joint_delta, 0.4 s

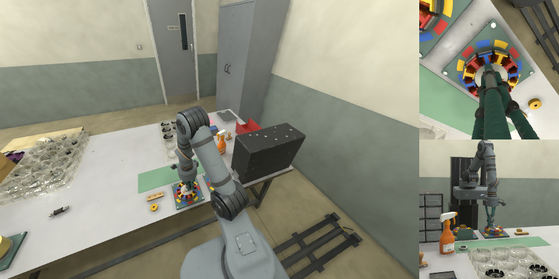R joints 5 -23 34 130 -5 18 104, 488 76 62, 0 0 -100, -100 0 0, 11. Torso joints 759. Base. Camera 19 137 821, 71 -28 -64, -37 -93 0

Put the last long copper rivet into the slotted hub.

R501500502502502496499510 B500500500
